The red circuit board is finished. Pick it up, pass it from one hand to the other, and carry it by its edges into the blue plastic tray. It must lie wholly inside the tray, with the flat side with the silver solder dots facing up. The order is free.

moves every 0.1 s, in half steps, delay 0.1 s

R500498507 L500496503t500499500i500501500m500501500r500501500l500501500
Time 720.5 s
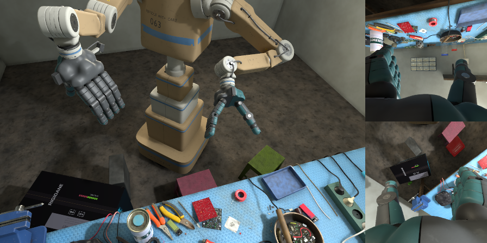C549 R425635387500600500588500452156t500404681i543593684m514593684r486593684l457593684e424598465 L553673387508550414600499509156t500597680i543407683m514407683r486407683l457407683e618645487

R500498507 L497498500499494508500t500494500i500506500m500506500r500506500l500506500
L494504495499488523500t500488500i500512500m500512500r500512500l500512500
L493508490499482530500t500488500i500512500m500512500r500512500l500512500
L492508489499480533500t500489500i500511500m500511500r500511500l500511500
L490508490499480533500t500490499i500511500m500511500r500511500l500511500
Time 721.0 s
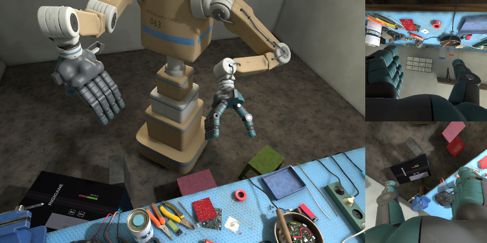C549 R425635387500600500588500452156t500404681i543593684m514593684r486593684l457593684e424598465 L552675385509551415597516519142t500586681i543418684m514418684r486418684l457418684e615649487

L489508488499482533500t500490500i500511500m500511500r500511500l500511500
L489510488500482532500t500490500i500511500m500511500r500511500l500511500
L489510488500480532500t500490500i500511500m500511500r500511500l500511500
L489510488500480532500t500490500i500511500m500511500r500511500l500511500
L491508487498480531500t500490500i500511500m500511500r500511500l500511500
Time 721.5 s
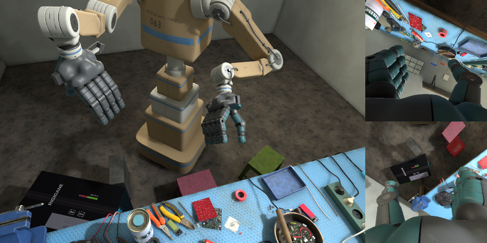C549 R425635387500600500588500452156t500404681i543593684m514593684r486593684l457593684e424598465 L549678381509554416582544536113t500573681i543434684m514434684r486434684l457434684e609657486

L489510488498480531500t500490500i500511500m500511500r500511500l500511500
L489510488500482532500t500490500i500511500m500511500r500511500l500511500
L489510488500480532500t500490500i500511500m500511500r500511500l500511500
L488508487500480532500t500490500i500512500m500512500r500512500l500512500
L487510489500480532500t500490500i500512500m500512500r500512500l500512500
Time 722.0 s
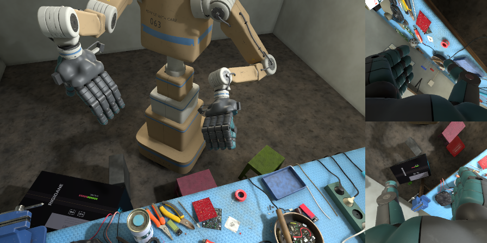C549 R425635387500600500588500452156t500404681i543593684m514593684r486593684l457593684e424598465 L546682377508556418557565550085t500561681i543450684m514450684r486450684l457450684e603663484

L486508490499480530500t500489500i500512500m500512500r500512500l500512500
L486508490499480530500t500489500i500513500m500513500r500513500l500513500
L486508490499480530500t500489500i500513500m500513500r500513500l500513500
L486508490500478532500t500488499i500506499m500506499r500506499l500506499
L486510490502478530500t500488500i500506500m500506500r500506500l500506500
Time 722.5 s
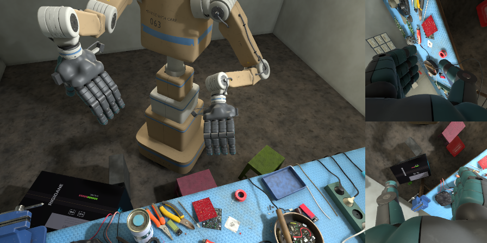C549 R425635387500600500588500452156t500404681i543593684m514593684r486593684l457593684e424598465 L543685374508559419526577558054t500548681i543468684m514468684r486468684l457468684e596668482

L485508489501480529500t500487500
L486508490501480529500t500496500i500501500m500501500r500501500l500501500
L485508493499478530500t500494498i500504499m500504499r500504499l500504499
L485508493499478530500t500497500i500501500m500501500r500501500l500501500
L485508493500478527500t500496499
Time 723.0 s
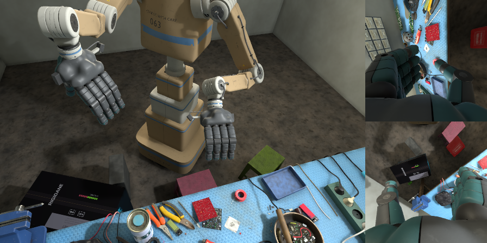C549 R425635387500600500588500452156t500404681i543593684m514593684r486593684l457593684e424598465 L539689371507562422491579561039t500537680i543472683m514472683r486472683l457472683e590672479

L484506492500478527500t500490498i500503499m500503499r500503499l500503499
L484506492501478529500t500498500i500499500m500499500r500499500l500499500
L484506494501478529500t500498500i500501500m500501500r500501500l500501500
L484506494501478526500t500500501i500498500m500498500r500498500l500498500
L484508494501478526500i500499500m500499500r500499500l500499500
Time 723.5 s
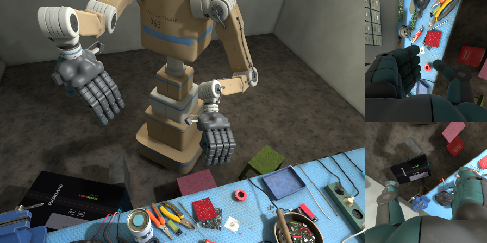C549 R425635387500600500588500452156t500404681i543593684m514593684r486593684l457593684e424598465 L535692368507564424458571556033t500532680i543473683m514473683r486473683l457473683e583675477

L483506493500478527500
L483506493500478527500
L484506494501478526500
L484506494501478526500
L484506494501478526500
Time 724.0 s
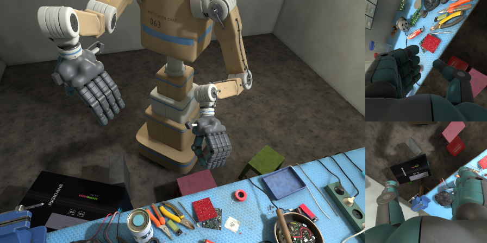C549 R425635387500600500588500452156t500404681i543593684m514593684r486593684l457593684e424598465 L530695365507567426431557545034t500532680i543472683m514472683r486472683l457472683e576677475

L482506496501478526500
L482504496501478526500
L482506496501476526500
L483506497500476524500
L482504496500478524500
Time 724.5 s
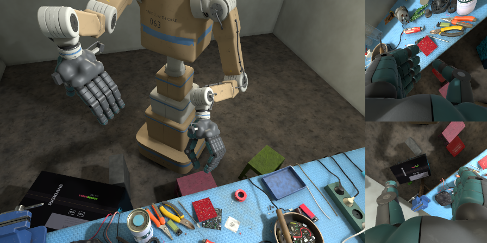C549 R425635387500600500588500452156t500404681i543593684m514593684r486593684l457593684e424598465 L526698363506570428411536528034t500532680i543472683m514472683r486472683l457472683e571679472

L482504496500478524500
L482506496502476523500
L482506496502476523500
L482504496502476523500
L483506497502476523500
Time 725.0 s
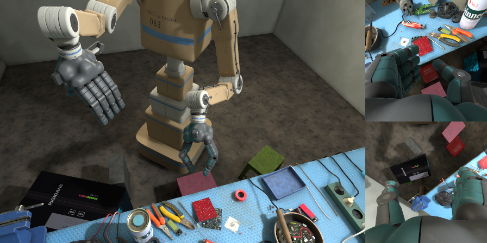C549 R425635387500600500588500452156t500404681i543593684m514593684r486593684l457593684e424598465 L521700362506572431401515507034t500532680i543472683m514472683r486472683l457472683e564680470

L482506498500476524500
L482504498502478523500
L482504496502478523500
L486502498502482516500
L493500500500492507500
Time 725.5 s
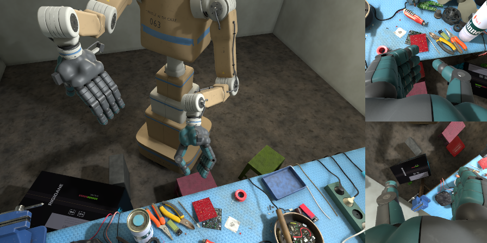C549 R425635387500600500588500452156t500404681i543593684m514593684r486593684l457593684e424598465 L516703360505574433401493485034t500532680i543472683m514472683r486472683l457472683e559680468

hold
hold
hold
hold
L500494503
L499492506
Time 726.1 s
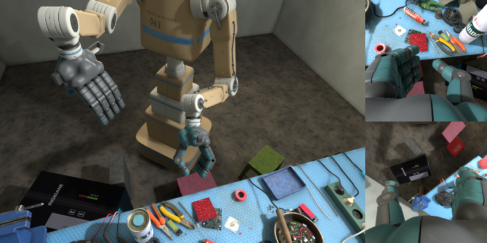C549 R425635387500600500588500452156t500404681i543593684m514593684r486593684l457593684e424598465 L516703360505574433402492483034t500532680i543472683m514472683r486472683l457472683e558681468

hold
hold
hold
L507500458
L515504411
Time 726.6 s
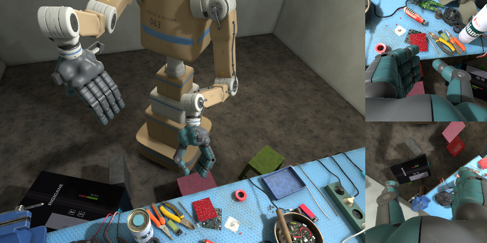C549 R425635387500600500588500452156t500404681i543593684m514593684r486593684l457593684e424598465 L516703360505574433402492483034t500532680i543472683m514472683r486472683l457472683e558681468

R499498506 L520504390
L520504390
L519502393
L520500394
L519504403
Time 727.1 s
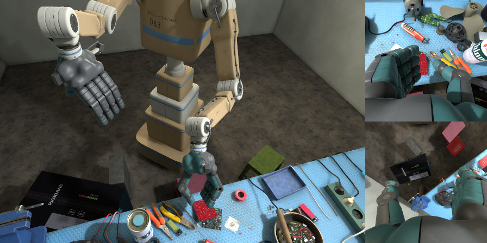C549 R425635386500600500588500452156t500404681i543593684m514593684r486593684l457593684e424599465 L521706330505575434402492483034t500532680i543472683m514472683r486472683l457472683e558670448

L519510413
L519520430
L516524447
L511528470
L503524490
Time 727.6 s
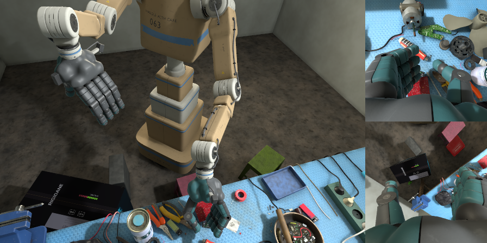C549 R425635386500600500588500452156t500404681i543593684m514593684r486593684l457593684e424599465 L526713309505575434402492483034t500532680i543472683m514472683r486472683l457472683e551658433

L495518513
L491510529
L491504539
L490506541
L489510543
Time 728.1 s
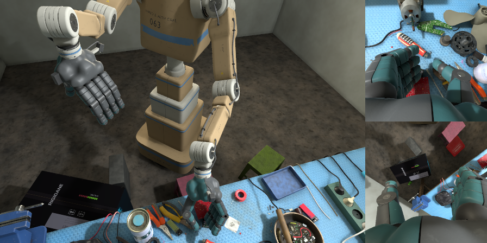C549 R425635387500600500588500452156t500404681i543593684m514593684r486593684l457593684e424599465 L524717314505574433402492483034t500532680i543472683m514472683r486472683l457472683e551661436

L487508541
L489508543
L490512541
L491512539
L493504532l500499501
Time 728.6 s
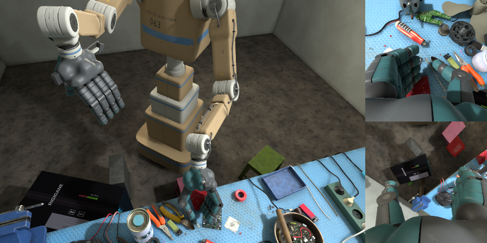C549 R425635387500600501588500452156t500404681i543593684m514593684r486593684l457593684e424598465 L521719324505574433402492483033t500532680i543473683m514473683r486473683l457473683e553668443

L495498521
L496496515
L497490510l500499501
L499480506500500500500
L499472508500502493500
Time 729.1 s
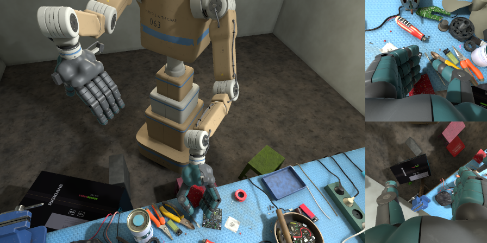C549 R425635387500600500588500452156t500404681i543593684m514593684r486593684l457593684e424598465 L520718328505574433402492483034t500532680i543472683m514472683r486472683l457472683e554670447

L496470518497506485500
L491478529494508475500
L489490540494510467500
L487496544494512465500
L488498545493512463500
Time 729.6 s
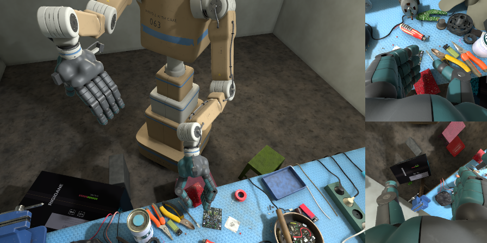C549 R425635387500600500588500452156t500404681i543593684m514593684r486593684l457593684e424598465 L519714334515570430401512490034t500532680i543472683m514472683r486472683l457472683e551674452

L488498545493512463500
L488500548493512463500
L487502551494512465500
L487504551493512466500
L488506548492512464500
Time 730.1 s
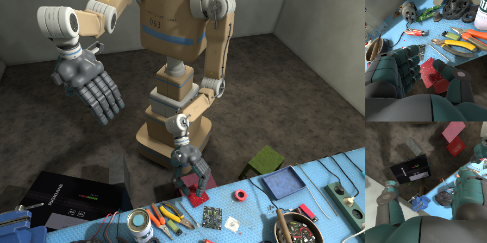C549 R425635387500600500588500452156t500404681i543593684m514593684r486593684l457593684e424598465 L516715347528558424410544501034t500532680i543472683m514472683r486472683l457472683e542682466

L489510547493512463500
L488514545494512465500
L489520543494512465500
L491522539492512464500
L492522537492512464500
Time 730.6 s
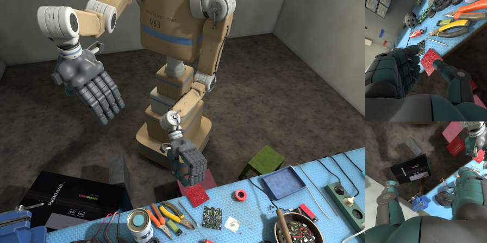C549 R425635387500600500588500452156t500404681i543593684m514593684r486593684l457593684e424598465 L513719358535543417430571507034t500532680i543472683m514472683r486472683l457472683e533686483

L493520532493512466500
L494520526494512465500
L495522521494512465500
L497524517494512465500
L498522514494512465500
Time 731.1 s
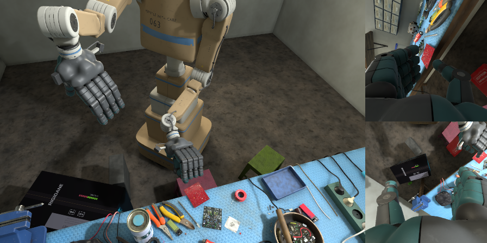C549 R425635387500600500588500452156t500404681i543593684m514593684r486593684l457593684e424598465 L512725365537525411459591509034t500532680i543472683m514472683r486472683l457472683e529687492

L498518511494512467500
L499510508496508481500
L501500504498504494500
hold
L500496503500500500500
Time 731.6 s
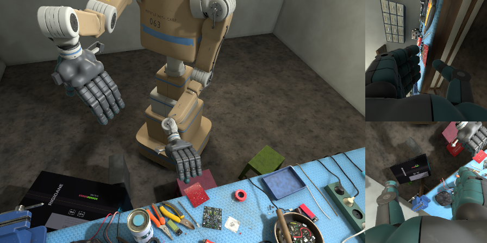C549 R425635387500600500588500452156t500404681i543593684m514593684r486593684l457593684e424598465 L511729367534515407477597508034t500532680i543472683m514472683r486472683l457472683e529687493

L500496503
L499496498499500498500
L496500488499498488500
L491506477498496480500
L488506469497496475500
L491504470497496478500t500497500i500502500m500502500r500502500l500503500
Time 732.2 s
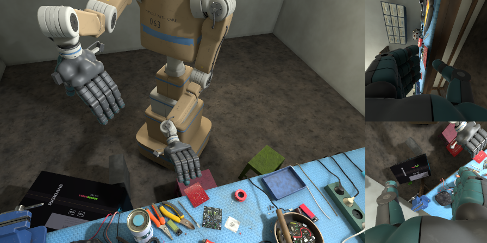C549 R425635387500600500588500452156t500404681i543593684m514593684r486593684l457593684e424598465 L510730364536512407485599506034t500532680i543472683m514472683r486472683l457472683e527686487

L496502473498496484500t500498500i500501500m500501500r500501500l500501500
L502500479500498490500t500496499i500502500m500502500r500502500l500502500
L508496480t500499500i500499500m500499500r500499500l500499500
L509496481t500497499i500501500m500501500r500501500l500501500
L505496489t500499500i500502500m500502500r500502500l500502500
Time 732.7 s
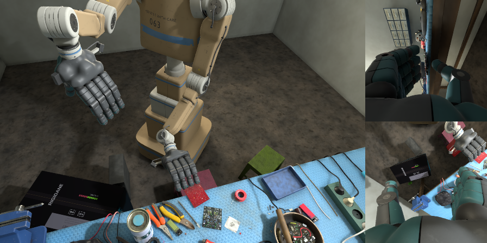C549 R425635387500600500588500452156t500404681i543593684m514593684r486593684l457593684e424598465 L510732356539505408498600504030t500529680i543473683m514473683r486473683l457473683e523682474

Lt500498500i500501500m500501500r500501500l500501500
Lt500495499i500502500m500502500r500502500l500502500
Lt500499500
Lt500496500i500504500m500504500r500504500l500504500
Lt500497501i500504500m500504500r500504500l500504500
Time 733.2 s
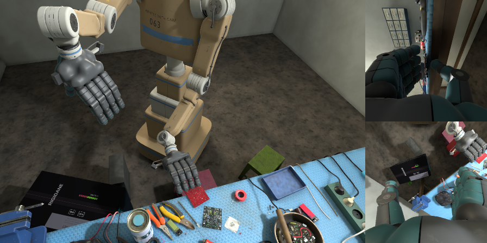C549 R425635387500600500588500452156t500404681i543593684m514593684r486593684l457593684e424598465 L511732355539505408498600505025t500526680i543475683m514475683r486475683l457475683e524682473

Li500504500m500504500r500504500l500504500
Lt500496500i500504500m500504500r500504500l500504500
Lt500495500i500504500m500504500r500504500l500504500
Lt500495500i500504500m500504500r500504500l500504500
Lt500496500i500504500m500504500r500504500l500504500
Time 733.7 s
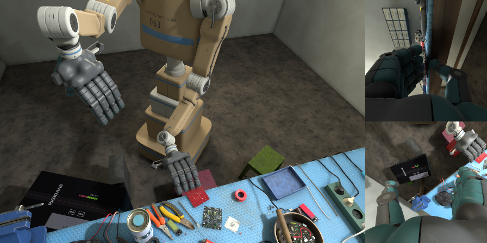C549 R425635387500600500588500452156t500404681i543593684m514593684r486593684l457593684e424598465 L511732355539505408498600505015t500522680i543481683m514481683r486481683l457481683e524682473

Lt500496500i500504500m500504500r500504500l500504500
Lt500495500i500504500m500504500r500504500l500504500
Li500504500m500504500r500504500l500504500
Lt500496500i500504500m500504500r500504500l500504500
Lt500501500i500505500m500499500r500499500l500501500
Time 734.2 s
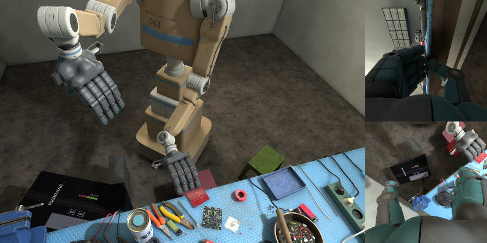C549 R425635387500600500588500452156t500404681i543593684m514593684r486593684l457593684e424598465 L511732355539505408498600505005t500517680i543486683m514486683r486486683l457486683e524682473

Li500505500m500499500r500499500l500499500
Li500505500
hold
hold
Lt500499500
hold
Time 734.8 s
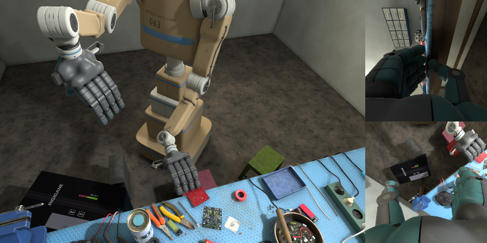C549 R425635387500600500588500452156t500404681i543593684m514593684r486593684l457593684e424598465 L511732355539505408498600505006t500518681i543487684m514487684r486487684l457487684e524682473

hold
Lt500497499i500501500m500501500r500501500l500501500
Lt500494498i500503499m500503499r500503499l500503499
Lt500491496i500504498m500504498r500504498l500504498
hold
Lt500492497i500504499m500504499r500504499l500504499
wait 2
R493498500491504491500t500505500i500495500m500495500r500495500l500495500 L493472517501500502500
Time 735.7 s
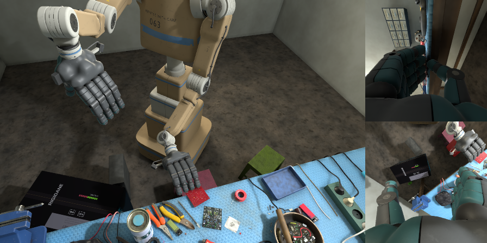C549 R425635387500600500588500452156t500404681i543593684m514593684r486593684l457593684e424598465 L511732355539505408498600505003t500517680i543488683m514488683r486488683l457488683e524682473

R485498493484508484500t500511500i500489500m500489500r500489500l500489500 L487450529504500502500
R481500491480512482500t500511500i500488500m500488500r500488500l500488500 L481434521508502504500
R483500490480512482500t500510499i500489499m500489499r500489499l500489499 L478428503513504505500
R487504489483510483500t500509499i500489500m500489500r500489500l500489500 L474424484517510507500
R487502489486510483500t500510499i500489500m500489500r500489500l500489500 L471422474520516508500
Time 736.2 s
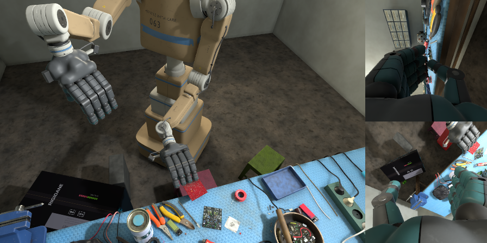C549 R422635383511598487583483447140t500415681i543581684m514581684r486581684l457581684e417607467 L507720358538513408495599512002t500517680i543488684m514488684r486488684l457488684e526685484

R486504490487512485500t500510499i500488500m500488500r500488500l500488500 L466422470522522507500
R487502492487512485500t500511500i500489500m500489500r500489500l500489500 L463426475521528505500
R487502495487510485500t500511500i500489500m500489500r500489500l500489500 L458430486517532503500
R488502497490510485500t500511500i500496500m500496500r500496500l500496500 L455434493514536500500
R488504497490512485500t500511500i500496500m500496500r500496500l500496500 L456438500512538496500
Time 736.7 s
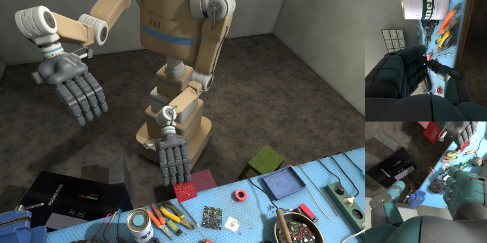C549 R419637379523593473573465442111t500428681i543565684m514565684r486565684l457565684e410615470 L497701351517533407494595532002t500517680i543488684m514488684r486488684l457488684e530685483

R489502498491512487500t500504500i500496500m500496500r500496500l500496500 L455442505508538494500
R490502500493510487500t500504500 L452446512505538494500
R491500501495510486500i500499500m500499500r500499500l500499500 L451446518504538492500
R491502501495510486500t500510500i500497500m500497500r500497500l500497500 L449450522503538490500
R492502503496510488500t500500499i500500499m500500499r500500499l500500499 L449452524500538490500
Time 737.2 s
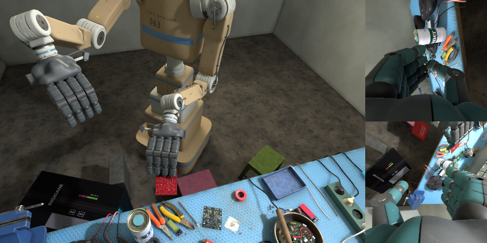C549 R416638378532588464562452438098t500436681i543560684m514560684r486560684l457560684e405621473 L484686352486540409512591539002t500517680i543488684m514488684r486488684l457488684e535685479

R493502505499510488500t500506500i500497500m500497500r500497500l500497500 L449454529497538490500
R493500505499510488500t500499500i500499500m500499500r500499500l500499500 L450456530497538490500
R492500506499510488500 L450458533497538490500
R492502506500510490500i500501500m500501500r500501500l500501500 L448460534496538488500
R493500507500508490500 L448460537493536487500
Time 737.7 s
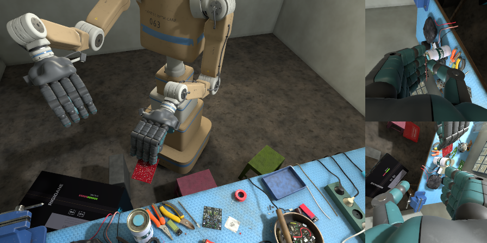C549 R414639378537583459550445433092t500440680i543558683m514558683r486558683l457558683e402624476 L470674360460541418533590529002t500517680i543488684m514488684r486488684l457488684e538684475

R496500508502508489500 L446460538493536487500
R496500508503510490500 L449462542493536490500
R494500509503510490500 L450464540490536490500
R495500511503508490500 L451464542490536490500
R495500511506508491500 L450464543490538490500
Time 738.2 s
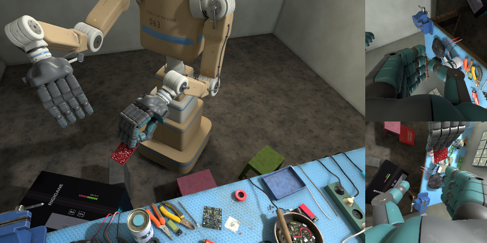C549 R413640378541581458538442428093t500439681i543558683m514558683r486558683l457558683e400627478 L455664370439540432549587508002t500517680i543488684m514488684r486488684l457488684e536683470

R497500510506508491500 L450464543489536491500
R497500510506506491500 L451466545487536492500
R497500512506508491500 L452466547487536492500
R497498512506508491500 L454464545487536492500
R498500511507508493500 L454464545487536495500
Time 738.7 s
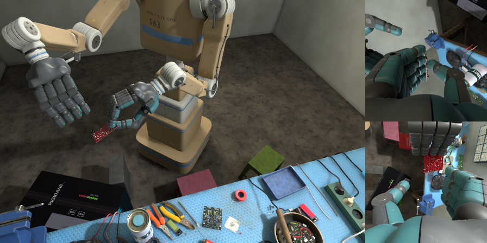C549 R412641380545579459528444422093t500439681i543558683m514558683r486558683l457558683e398628479 L442654382422539450554582481002t500517680i543488684m514488684r486488684l457488684e532681465

R497500510505506494500 L457468543487534495500
R499498508504504495500 L474482529492520496500
L491492511
L500498503500502500500
hold
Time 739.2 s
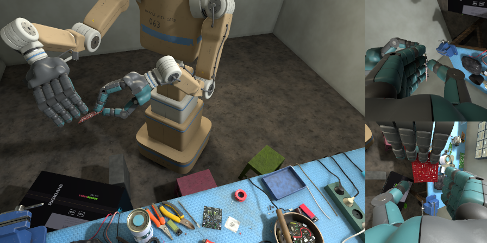C549 R411641382547578460521446419093t500439681i543558683m514558683r486558683l457558683e397628480 L433648391415538465551577461002t500517680i543488684m514488684r486488684l457488684e528678461

L501500502501500502500
L501498502
hold
hold
hold
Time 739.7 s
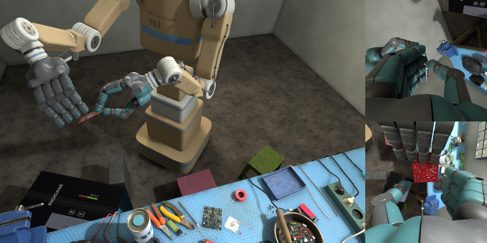C549 R411641382547579460521446419093t500439681i543558683m514558683r486558683l457558683e397628480 L433648390414538465550578462002t500517680i543488684m514488684r486488684l457488684e529678460

R502496506
R503494508
hold
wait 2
R516502501497500507500t500503500i500496500m500496500r500496500l500496500
R532508500497500512500t500502500i500499500m500499500r500499500l500499500
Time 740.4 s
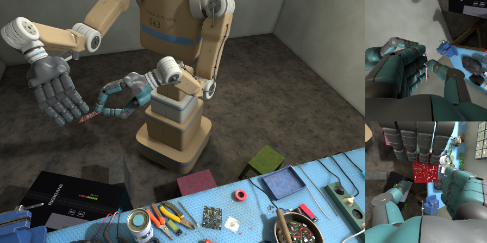C549 R411641382547579460522446419093t500439681i543558683m514558683r486558683l457558683e397628480 L433648390414538465550578462002t500517680i543488684m514488684r486488684l457488684e529678460

R534514496498500511500t500505500i500498500m500498500r500498500l500498500
R523518494t500503500i500497500m500497500r500497500l500497500
R514522492501500502500i500498500m500498500r500498500l500498500 Lt500494498m500504498r500504498l500504498
R510520493i500498500m500498500r500498500l500498500
R508508497t500502500
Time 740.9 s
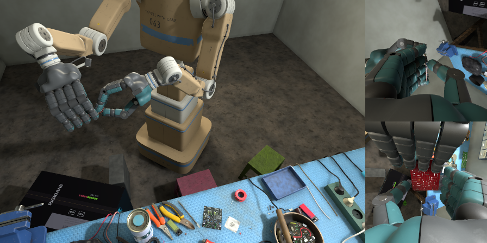C549 R418646380542581459525447419086t500443681i543555683m514555683r486555683l457555683e403632479 L433648390414538465550578462002t500517680i543489683m514488683r486489683l457489683e529678460

R504500502t500505500i500498500m500498500r500498500l500498500
Rt500501500i500499500m500499500r500499500l500499500
Rt500504500i500498500m500498500r500498500l500498500
Rt500504500i500495500m500495500r500495500l500495500
Rt500509500i500490500m500490500r500490500l500490500
Rt500511500i500488500m500488500r500488500l500488500
